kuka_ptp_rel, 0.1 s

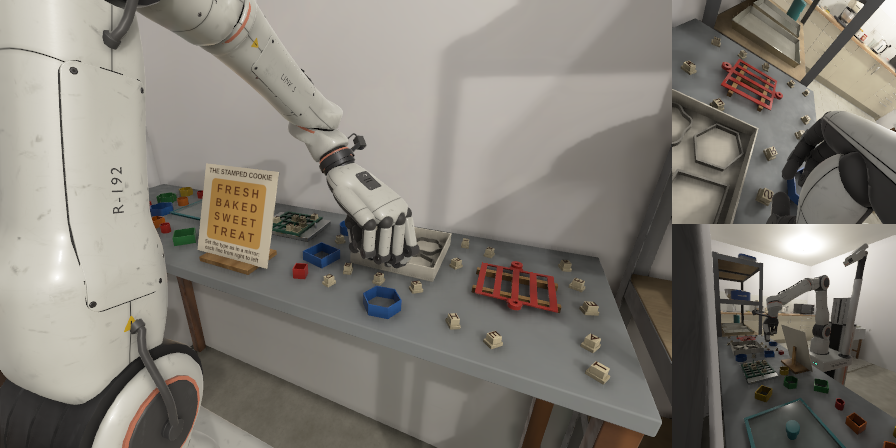R joints -8 7 113 -63 94 96, 501 -69 865, 0 0 -100, -23 -97 0, 8, tips 25 45 155, 25 88 157, 9 62 105, -14 57 94, -30 56 84. Torso joints 355. Base. Camera -25 -268 1189, 81 44 -39, 47 -88 -2

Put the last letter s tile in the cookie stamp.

PTP_REL {A1 -0.10, A2 0.35, A3 0.67, A4 0.25, A5 -1.31, A6 0.89}
